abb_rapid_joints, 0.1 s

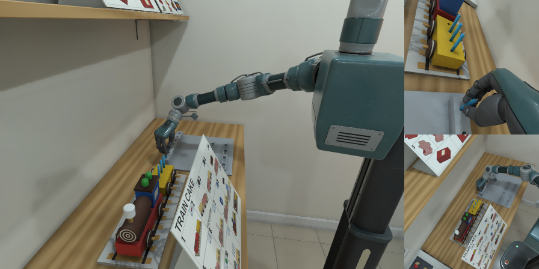R joints 66 34 -82 45 123 -57 -80, 655 -189 70, 2 7 -100, 32 95 7, 0, tips 15 40 124, 24 55 125, 7 55 125, -10 41 62, -21 40 56. Torso joints 802. Base. Camera 191 674 615, 29 -86 -43, -94 -33 3
MoveAbsJ [65.7,34.0,-82.0,44.6,122.5,-57.1,-79.9], vmax, fine, tool0;
g_MoveTo 0.0;
Set_thumb [15.1,40.0,123.9];
Set_index [23.6,55.2,125.5];
Set_middle [6.5,54.7,125.1];
Set_ring [-9.8,41.1,61.5];
Set_little [-21.3,40.0,56.1];
Set_torso [801.9];
Set_base [0.0,0.0,0.0];

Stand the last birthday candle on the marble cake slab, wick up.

MoveAbsJ [66.6,35.2,-82.2,46.9,121.9,-57.2,-78.1], vmax, fine, tool0;
Set_thumb [15.2,43.0,123.4];
Set_index [23.7,53.6,125.2];
Set_middle [6.5,53.9,124.8];
Set_ring [-9.8,41.2,61.2];
Set_little [-21.0,40.0,56.2];
